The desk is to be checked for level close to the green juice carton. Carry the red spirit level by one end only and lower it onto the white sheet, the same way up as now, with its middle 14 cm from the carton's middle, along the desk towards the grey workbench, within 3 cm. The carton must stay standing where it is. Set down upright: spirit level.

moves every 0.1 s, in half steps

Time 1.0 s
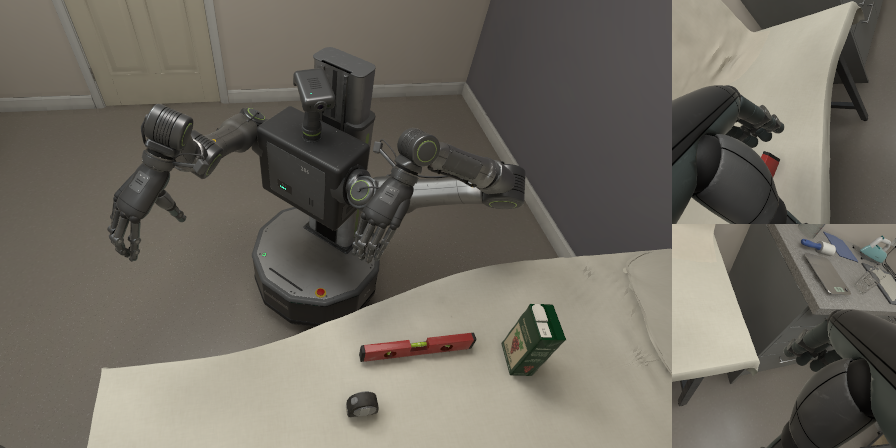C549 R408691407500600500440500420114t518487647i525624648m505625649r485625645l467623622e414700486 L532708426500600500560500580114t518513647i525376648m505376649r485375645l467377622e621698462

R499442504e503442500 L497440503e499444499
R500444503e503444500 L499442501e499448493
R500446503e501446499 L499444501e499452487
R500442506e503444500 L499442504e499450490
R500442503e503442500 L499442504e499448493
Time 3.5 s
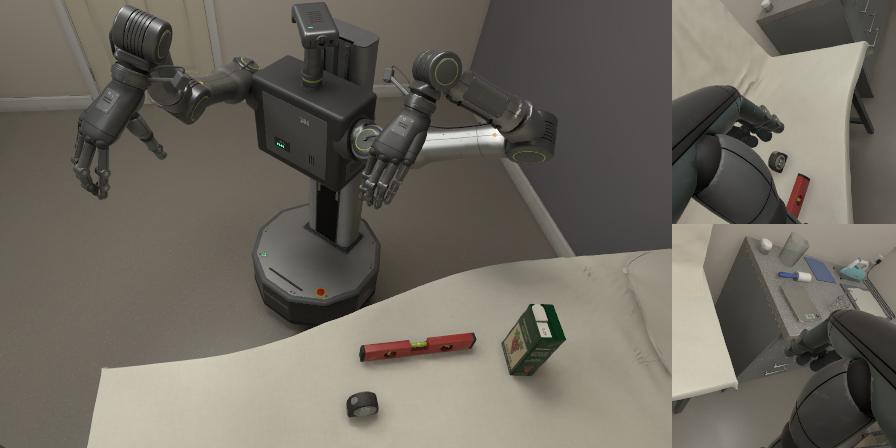C549 R408645407500600500440500420114t518487647i525624648m505625649r485625645l467623622e414654485 L532663426500600500560500580114t518513647i525376648m505376649r485375645l467377622e620653457

hold
hold
R499496504
R499490504e503490500 L500490503e497500489
R500480506e503482500 L500482503e497490489
R500470506e503470500 L499468504e499476490
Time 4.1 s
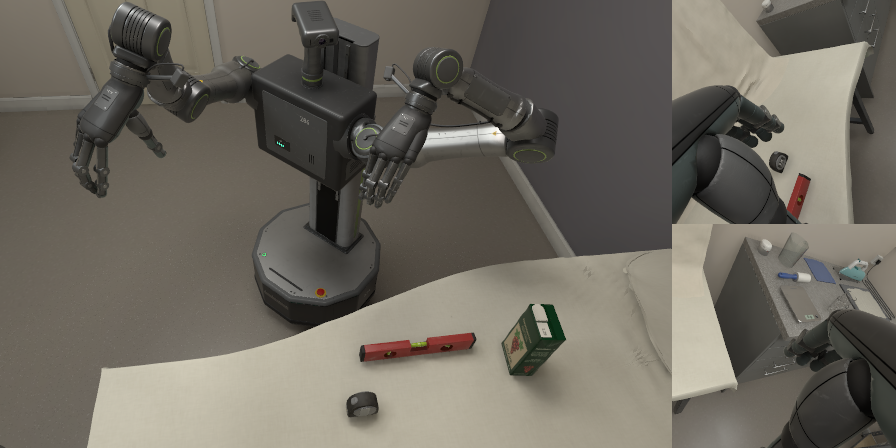C549 R408644407500600500440500420114t518487647i525624648m505625649r485625645l467623622e414652485 L532661426500600500560500580114t518513647i525376648m505376649r485375645l467377622e620652457

R500458506e503458500 L499456504e497464491
R499446504e504446501 L499444504e500446503
R499436504e507432504 L499434504e501428521
R499428504e510424507 L499428504e502416537
R500432506e508428506 L499432504e501424524
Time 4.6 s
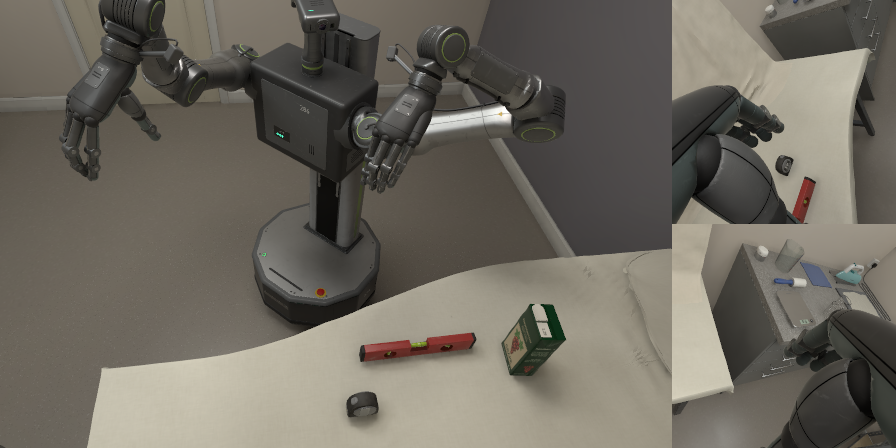C549 R408632407500600501440500420114t518487647i525624648m505625649r485625645l467623622e414641486 L532649426500600500560500580114t518513647i525376648m505376649r485375645l467377622e621640461

R500436506e506436503 L499436504e499438507
R501442504e504442501 L499440501e499448493
R500444503e503442500 L499442501e499448493
R500446503e503446500 L499444501e499452490
R500442506e504442501 L499442504e499448496
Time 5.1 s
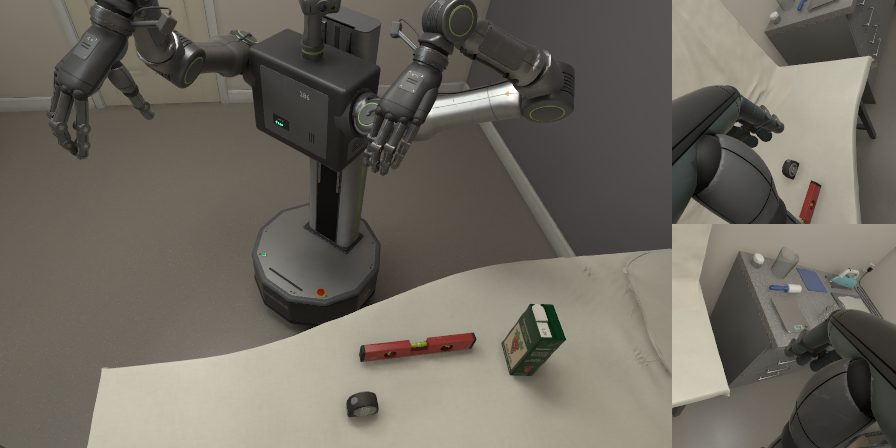C549 R408621407500600500440500420114t518487647i525624648m505625649r485625645l467623622e414629486 L532638425500600500560500580114t518513647i525376648m505376649r485375645l467377622e621627462

R499444507e503444500 L500444506e499450490
R500446506e503446500 L499444504e499452490
R499444504e503444500 L499444504e500450492
R500444503e504442501 L499442504e499446496
R499444504e503444500 L499444504e499450490
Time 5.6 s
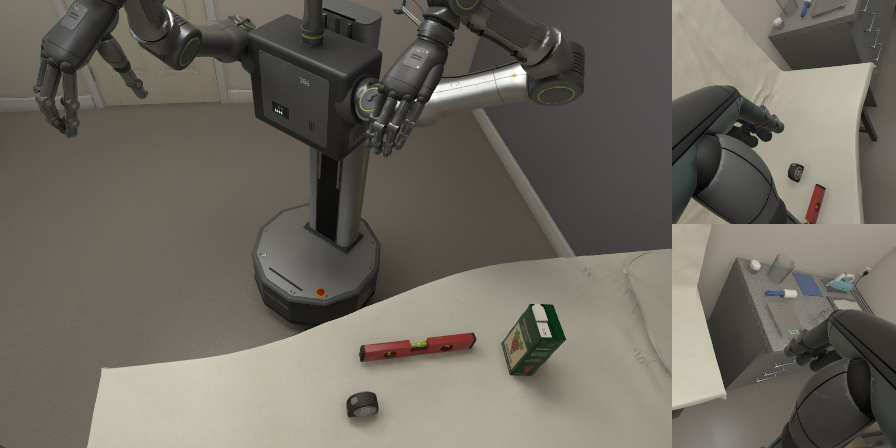C549 R408609407500600500440500420114t518487647i525624648m505625649r485625645l467623622e414618486 L532627426500600500560500580114t518513647i525376648m505376649r485375645l467377622e621616462

R500444506e503444500 L499442504e499450490
R500442506e503442500 L499440504e499446493
R500440506e504438501 L500438503e499442499
R500442506e504442501 L500442503e499448493
R500444506e504444501 L499444504e499452490
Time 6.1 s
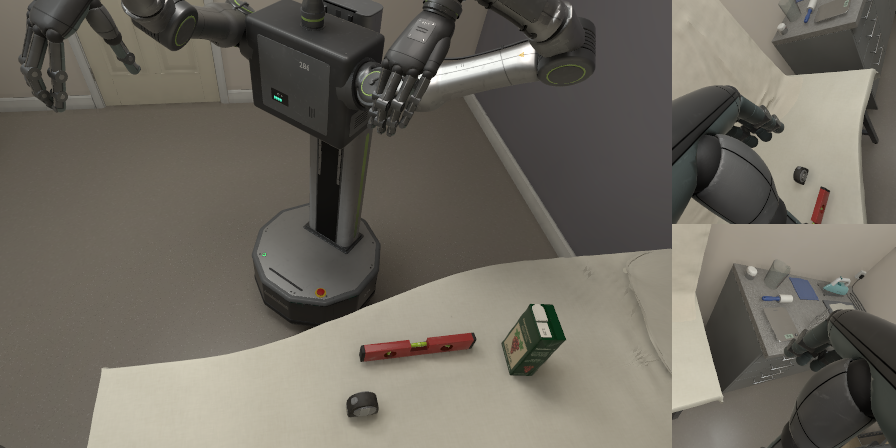C549 R408598407500600500440500420114t518487647i525624648m505625649r485625645l467623622e414606486 L532615426500600500560500580114t518513647i525376648m505376649r485375645l467377622e621604463

R499446504e503444500 L499444504e499452487
R499444504e503442500 L499442504e499448490
R499446504e501446499 L499444504e499454482
R500452506e499456496 L499452504e496472456
R500462506e499466493 L499462504e495486452
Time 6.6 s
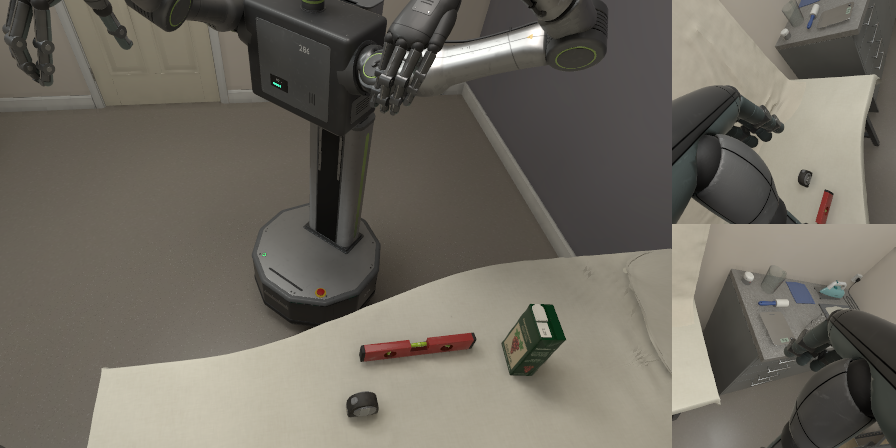C549 R408587407500600500440500420114t518487647i525624648m505625649r485625645l467623622e414596486 L532604426500600500560500580114t518513647i525376648m505376649r485375645l467377622e621594460

R500476503 L500476503e496494465
Le496496484
R500494506
hold
hold
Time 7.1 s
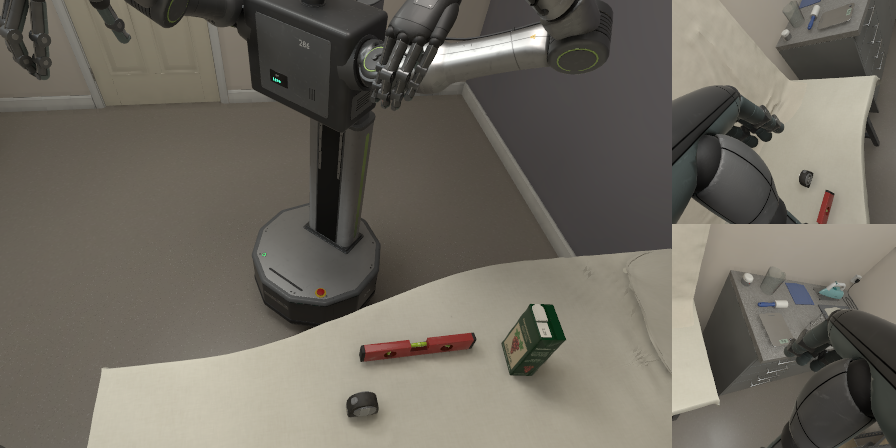C549 R408585407500600500440500420114t518487647i525624648m505625649r485625645l467623622e413593485 L532603426500600500560500580114t518513647i525376648m505376649r485375645l467377622e620593456

hold
hold
Lt501495501i500498499m500506500r500505500l500504502
Lt502491501i501501500m500515501r500514503l499512506
Lt503487502i501505502m500515501r498515503l496513506
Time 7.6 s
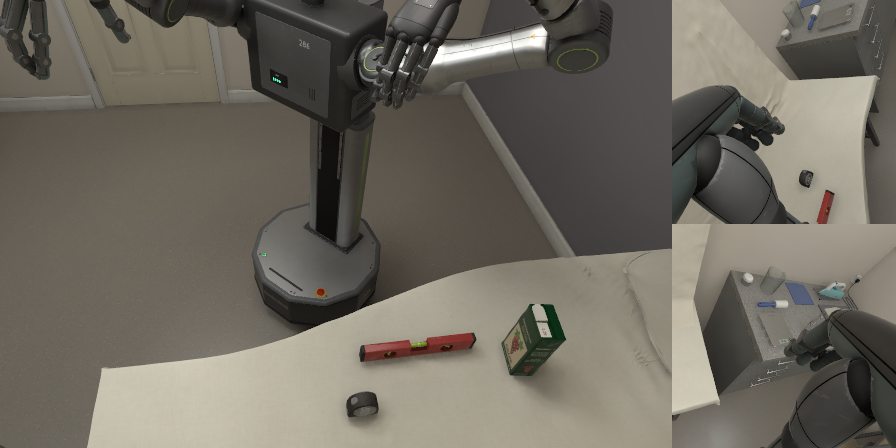C549 R408585407500600500440500420114t518487647i525624648m505625649r485625645l467623622e414593485 L532603425500600500560500580105t519506648i525380650m505386650r485384646l466385626e620593457

Lt503483501i501501501m500515500r495515502l496513505
Lt503482500i500499500m500514499r496515501l497513504
Lt502485499i500501500m500513499r498515500l498514503
Lr501515499l498514503
Li500504501m500504500r502514498l499514502
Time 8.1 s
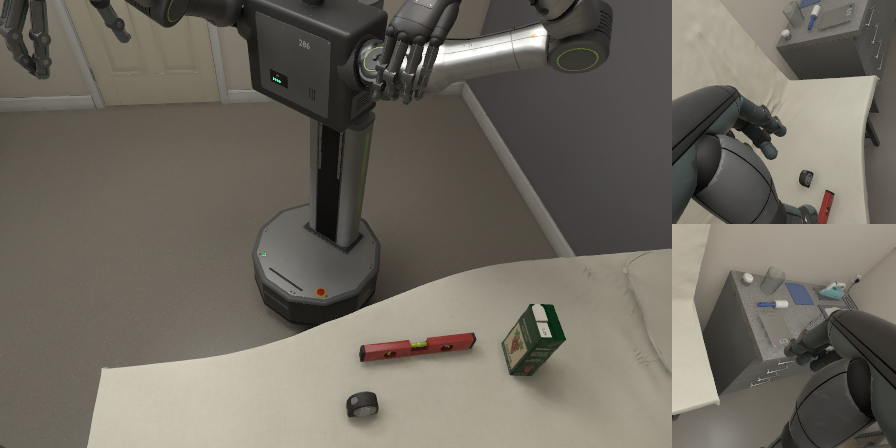C549 R408585407500600500440500420114t518487647i525624648m505625649r485625645l467623622e413593485 L532603426500600500560500580074t523484648i526382650m505404649r481408647l461407633e620593457

Li500506501r502514498l500514501
Lr502514497l502513500
Lr502514496l504512499
Li500504500r502513496l505512499
Li500505500r502513495l505511498
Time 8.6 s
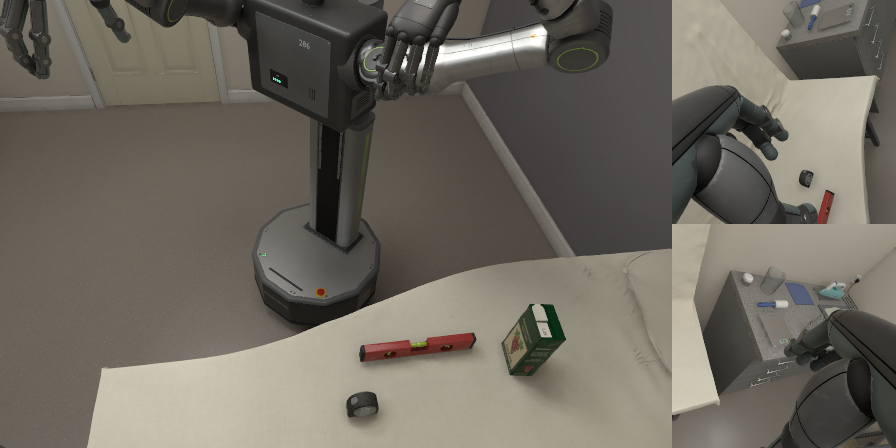C549 R408585407500600500440500420114t518487647i525624648m505625649r485625645l467623622e414593485 L532603426500600500560500580069t523484648i526390651m505405649r485430642l466427632e620593457

Li500505500r502512494l505511497
Li500505500r501512494l505511497
L499496504i500505500r501512493l504510496
L499494507i500505500r501511493l503508497
L497494508i499504499r502511492l502505497
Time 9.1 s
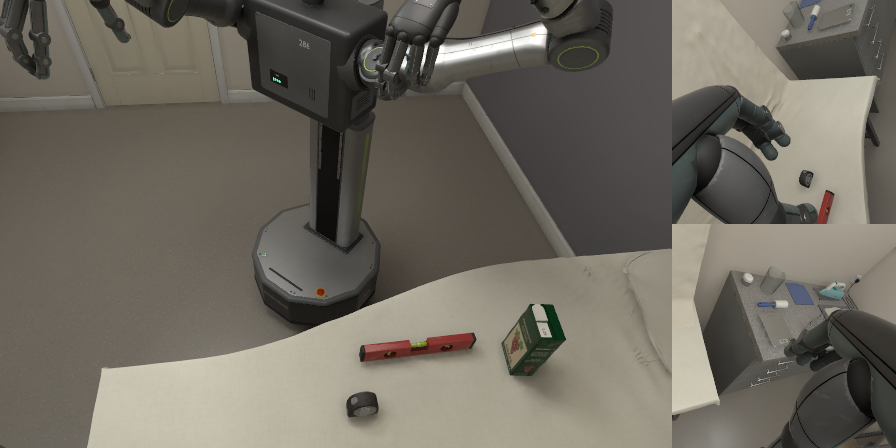C549 R408585407500600500440500420114t518487647i525624648m505625649r485625645l467623622e414593485 L532602426500600500560500580065t523484648i526398651m505405649r487449631l472443627e620593457

Li499504499r502510492l502503497
Li500504499r502510491l502502498
Li500505499r501509491l502502497
Li500504499r501509490l502503497
Lr501506492
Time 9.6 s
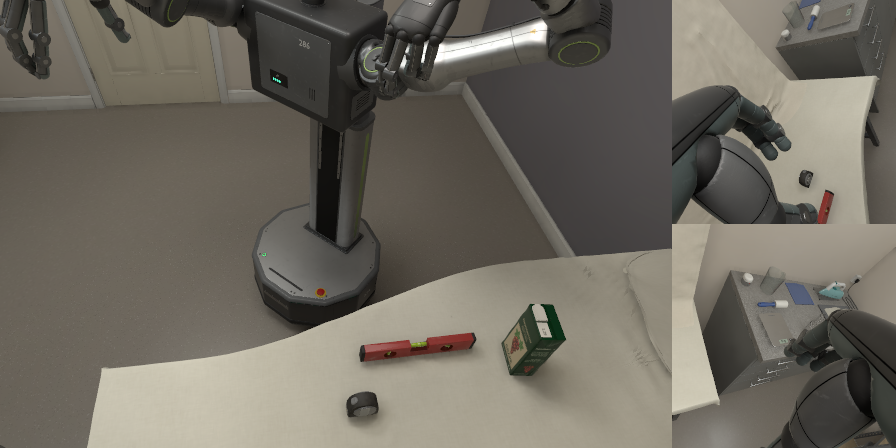C549 R408585407500600500440500420114t518487647i525624648m505625649r485625645l467623622e414593485 L532602426500600500560500580061t523484648i525405649m505405649r489464617l474448622e621591459

Lr501504493l502502497
L499500501r500502495l502502497
L497506497501498499500r500501495l502502497
L494516489503494500500r500500495l502502497
L492526477504490499500r500500496l502502497
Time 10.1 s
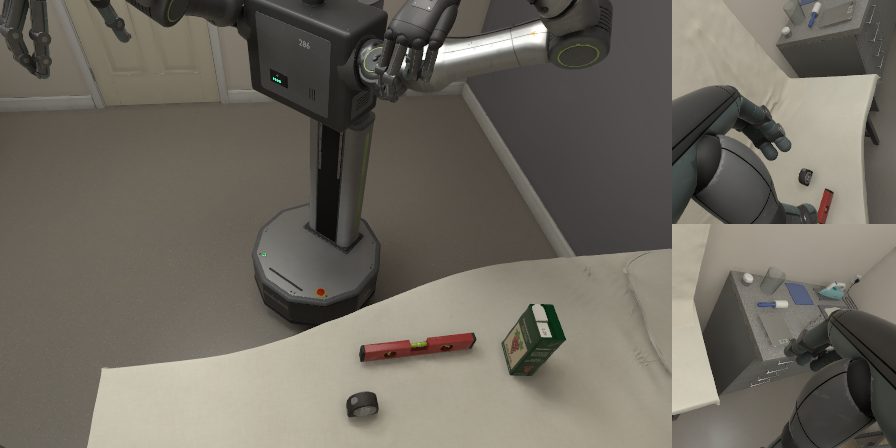C549 R408585407500600500440500420114t518487647i525624648m505625649r485625645l467623622e414593485 L532604425500600501559499581061t523484648i525405649m505405649r490466608l475452618e620592458

L489536469507488499500r500500496l502502497
L489548460509486497500r500500495l502502497
L486558455510482499500l502501497
L486570449511480497500r500500496l502501497
L485584445511476497500r500499496l502501497e481546438
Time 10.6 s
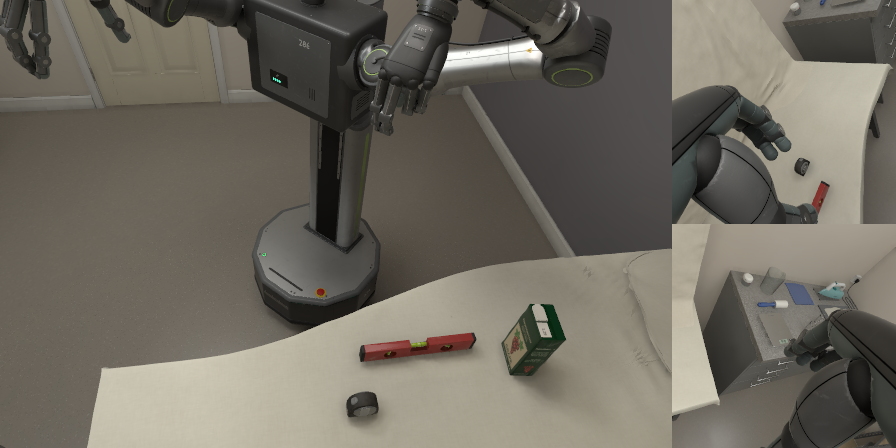C549 R408585407500600500440500420114t518487647i525624648m505625649r485625645l467623622e414593485 L529615415501600509549492587061t523484648i525405649m505405649r490466601l475454613e617597449

L485596442511474497500r500499496l503501496e481556435
L485606442511472497500r500499496l502501496
L486616443511470497500r500499496l502501496
L489624446513468499500r500499496l502501496
L491634450513466499500r500499496
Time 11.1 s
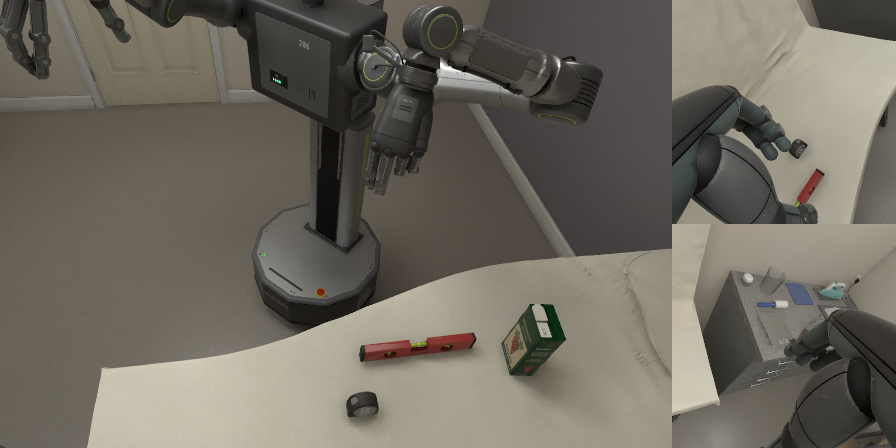C549 R408585407500600500440500420114t518487647i525624648m505625649r485625645l467623622e414593485 L526639403499598519530482594061t523484648i525405649m505405649r490464594l476456608e613611435

L493640456511464500500l502501498
L496646465511462500500
L499648470510462502500
L502650479510460502500
L506650486507460501500
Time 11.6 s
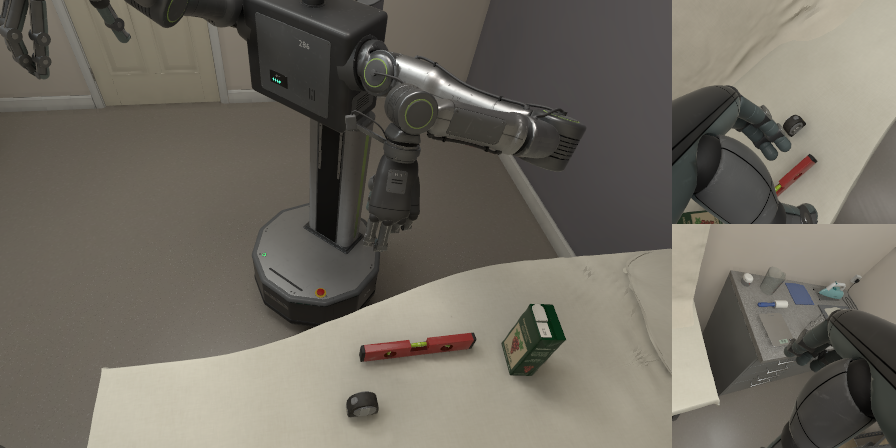C549 R408585407500600500440500420114t518487647i525624648m505625649r485625645l467623622e413593485 L525669396492596527505473596061t523484648i525405649m505405649r490464592l476457607e611631427

L510646496507460501500
L511642503506460503500
L514634511506460503500
L515626516506460503500
L517618520506462503500
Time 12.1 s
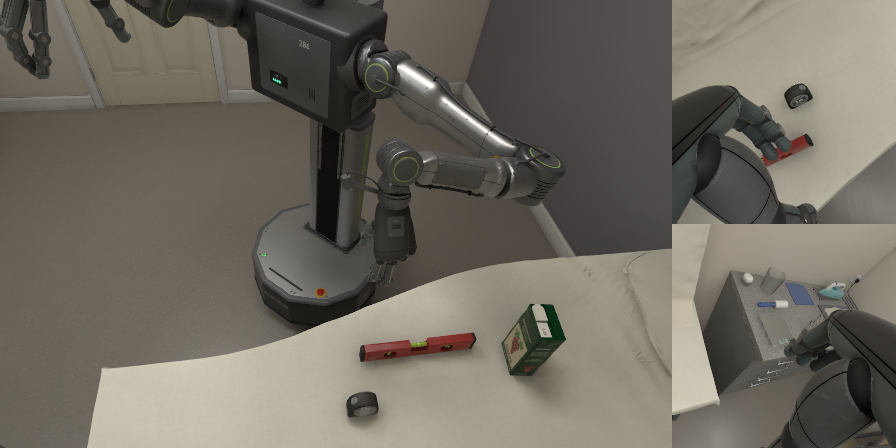C549 R408585407500600500440500420114t518487647i525624648m505625649r485625645l467623622e413593485 L527697396482594528478468592061t523484648i525405649m505405649r490464592l476457607e612656427

L517608523504464504500
L517598526503468503500
L518584527503470503500
L515572527503472503500
L515560524501476501500
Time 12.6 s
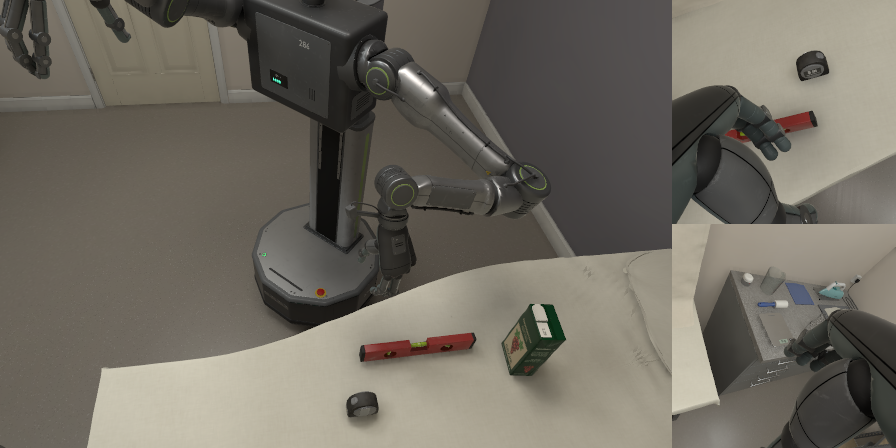C549 R408585407500600500440500420114t518487647i525624648m505625649r485625645l467623622e413593485 L530716401473593526459464584061t523484648i525405649m505405649r490464592l476457607e614674434

L513550521501480501500
L510538518500484500500
L508526514500488500500
L504514510
hold
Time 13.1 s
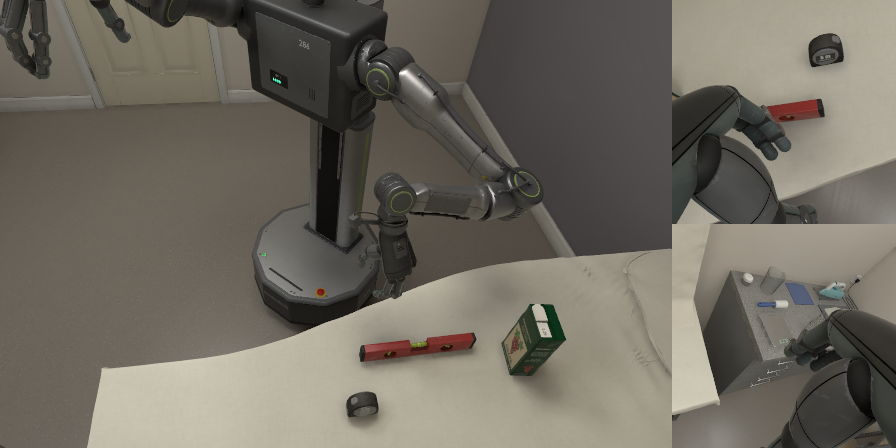C549 R408585407500600500440500420114t518487647i525624648m505625649r485625645l467623622e414593485 L532723403470592524452464580061t523484648i525405649m505405649r490464592l476457607e614682439

hold
hold
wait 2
L510500499499502499500
L524504493496504499500
L550514482490510496500
